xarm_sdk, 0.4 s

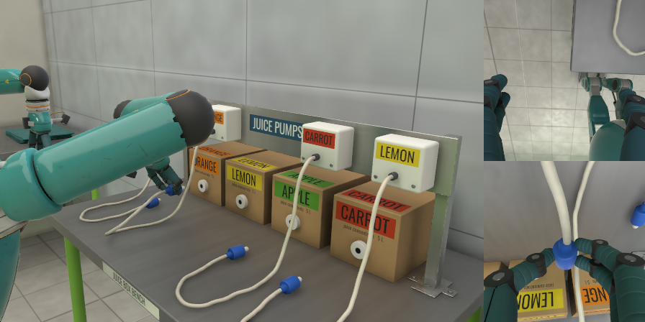R 527 -38 107, 49 8 -87, -6 100 6, 20, tips 0 -18 144, 12 19 146, -12 19 147. L 321 309 140, 0 1 -100, 0 -100 -1, 126, tips 0 75 145, 12 -74 147, -12 -74 147. Base. Camera -28 -938 469, 64 72 -27, 75 -66 1
right.set_servo_cartesian([526.6, -38.0, 107.5, 175.8, 29.8, -178.8])
right.set_gripper_position(135)
right.move_thumb(0.0, -18.1, 144.4)
right.move_index(11.5, 19.3, 146.2)
right.move_middle(-11.5, 18.7, 146.5)
left.set_servo_cartesian([321.1, 308.8, 140.3, -179.5, 0.1, 0.1])
left.set_gripper_position(850)
left.move_thumb(0.0, 75.1, 145.4)
left.move_index(11.5, -74.1, 146.5)
left.move_middle(-11.5, -74.1, 146.5)
base.move(0.0, 0.0, 0.0)

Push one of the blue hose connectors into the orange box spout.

right.set_servo_cartesian([537.5, 49.8, 103.6, 178.1, 30.7, -181.6])
right.set_gripper_position(36)
right.move_thumb(0.0, 11.6, 127.9)
right.move_index(11.5, -5.2, 135.4)
right.move_middle(-11.5, -7.2, 134.6)
left.set_servo_cartesian([321.1, 309.1, 140.1, -179.5, 0.1, 0.1])
base.move(-0.1, -0.1, 0.0)
